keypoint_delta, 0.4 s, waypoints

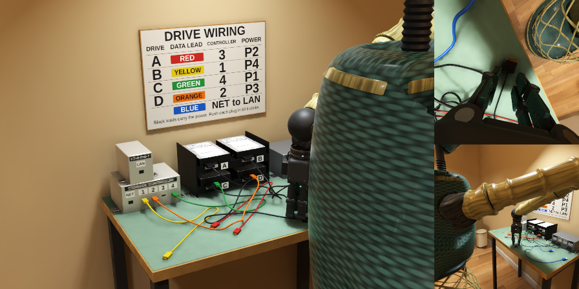R 195 585 1265, -6 100 2, -36 -1 -93, 31. Base. Camera 619, -1 30 95, 100 3 0

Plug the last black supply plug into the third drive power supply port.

R503516502497500495499500504 B500500500
